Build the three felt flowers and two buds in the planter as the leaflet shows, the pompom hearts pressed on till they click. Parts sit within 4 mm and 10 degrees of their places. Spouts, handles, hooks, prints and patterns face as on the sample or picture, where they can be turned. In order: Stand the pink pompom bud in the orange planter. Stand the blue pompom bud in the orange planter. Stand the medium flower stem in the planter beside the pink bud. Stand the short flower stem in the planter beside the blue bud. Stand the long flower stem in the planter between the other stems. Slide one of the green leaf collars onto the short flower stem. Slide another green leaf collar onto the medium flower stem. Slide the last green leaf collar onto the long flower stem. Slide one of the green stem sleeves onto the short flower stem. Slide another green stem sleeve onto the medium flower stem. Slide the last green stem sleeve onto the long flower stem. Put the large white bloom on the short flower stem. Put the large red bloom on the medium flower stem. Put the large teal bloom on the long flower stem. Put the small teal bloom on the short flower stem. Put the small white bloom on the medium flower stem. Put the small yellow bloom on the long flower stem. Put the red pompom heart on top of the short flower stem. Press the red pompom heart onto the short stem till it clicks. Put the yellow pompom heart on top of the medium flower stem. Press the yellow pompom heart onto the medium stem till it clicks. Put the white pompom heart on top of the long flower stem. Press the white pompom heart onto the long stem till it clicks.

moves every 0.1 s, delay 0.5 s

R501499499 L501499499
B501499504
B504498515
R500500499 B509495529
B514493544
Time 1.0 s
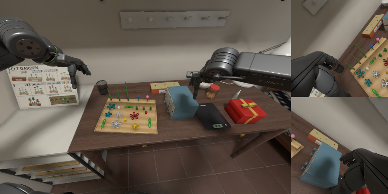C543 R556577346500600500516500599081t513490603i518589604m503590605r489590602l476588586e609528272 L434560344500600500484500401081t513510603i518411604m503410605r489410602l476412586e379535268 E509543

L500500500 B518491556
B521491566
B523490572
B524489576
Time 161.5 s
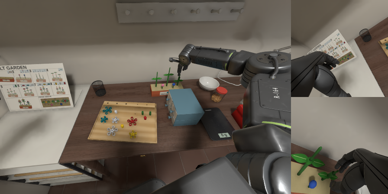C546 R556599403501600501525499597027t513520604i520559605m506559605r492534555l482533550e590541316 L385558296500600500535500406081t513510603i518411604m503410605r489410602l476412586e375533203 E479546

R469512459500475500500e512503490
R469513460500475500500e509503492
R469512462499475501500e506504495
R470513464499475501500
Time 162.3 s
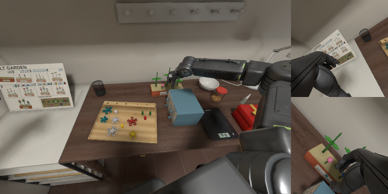C546 R538605381501600501471499596027t513520604i520559605m506559605r492534555l482533550e600543309 L385558296500600500535500406081t513510603i518411604m503410605r489410602l476412586e375533203 E479546

R458520465500475500500
R456522468499475500500e479502518
R456523472499475501500e475502520
R458523476499476501500e472501521
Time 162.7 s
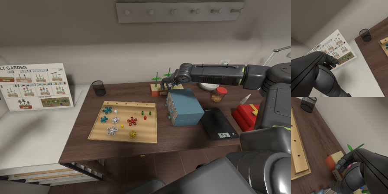C546 R527611369501600501443500582027t513520604i520559605m506559605r492534555l482533550e600545309 L385558296500600500535500406081t513510603i518411604m503410605r489410602l476412586e375533203 E479546

R461522480500476501500
R467519484500476500500e475506517
R472517488500477501500e478511514
R475518488500482501500
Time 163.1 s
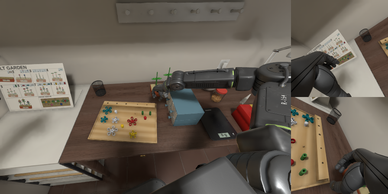C546 R513618359501600500422500563027t513520604i520559605m506559605r492534555l482533550e595546314 L385558296500600500535500407081t513510603i518411604m503410605r489410602l476412586e375533203 E479546

R477520489500487501500
R482519491500492500500
R488517494500495500500
R494511496
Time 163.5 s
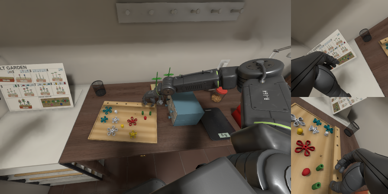C546 R503623355501600500410500543027t513520604i520559605m506559605r492534555l482533550e586547320 L385558296500600500535500407081t513510603i518411604m503410605r489410602l476412586e375533203 E479546

hold
hold
hold
R501508500
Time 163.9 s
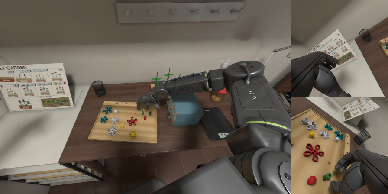C546 R496630352500600500405500532027t513520604i520559605m506559605r492534555l482533550e580551323 L385558296500600500535500407081t513510603i518411604m503410605r489410602l476412586e375533203 E479546

R501515500
R501520500
R501519499
R501515499
R501512499
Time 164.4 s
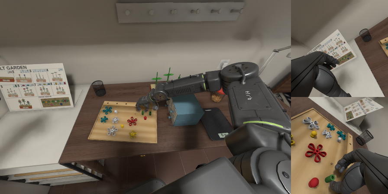C546 R496631351500600500405500531027t513520604i520559605m506559605r492534555l482533550e579552323 L385558296500600500535500406081t513510603i518411604m503410605r489410602l476412586e375533203 E479546

hold
R500503499
hold
hold
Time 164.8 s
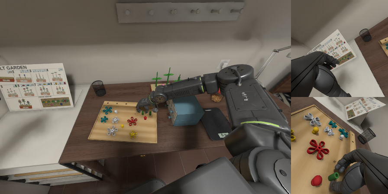C546 R496638352500600500405500531027t513520604i520559605m506559605r492534555l482533550e578556324 L385558296500600500535500406081t513510603i518411604m503410605r489410602l476412586e375533203 E479546

hold
Rt500504501i500495500m500495500
hold
Rt500504500i500494500m500495500
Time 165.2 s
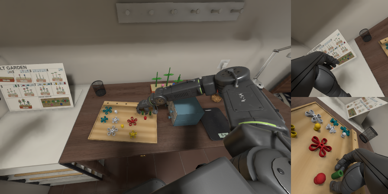C546 R496640352500600500405500531027t513520604i520559605m506559605r492534555l482533550e577557324 L385558296500600500535500406081t513510603i518411604m503410605r489410602l476412586e375533203 E479546

Rt500505500i500494500m500495500
Rt500505500i500494500m500495500
Ri500494500m500495500
Rt500505500i500494500m500495500
Rt500505500i500498500m499500500
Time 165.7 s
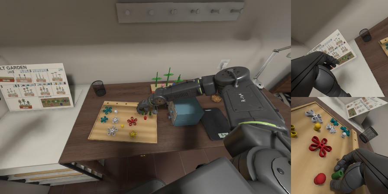C546 R496640352500600500405500531019t513523605i520554606m506554605r492534555l482533550e577557324 L385558296500600500535500406081t513510603i518411604m503410605r489410602l476412586e375533203 E479546

Rt500503499i500497499m499498499
Rt500507497i499495498m499496498r500500499l500500499
Rr500500497l501500498
Rt501505498i499496498
